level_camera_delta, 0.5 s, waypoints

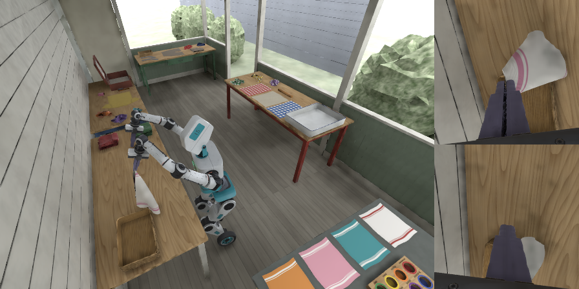R -728 1039 1286, -31 90 -29, 85 40 34, 0. L -623 1037 1024, -42 91 -6, 85 42 31, 2. Base. Camera 1506, -3 64 77, 100 5 0

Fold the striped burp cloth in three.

R512533506486498482515 L514489509501525509503 B500500500
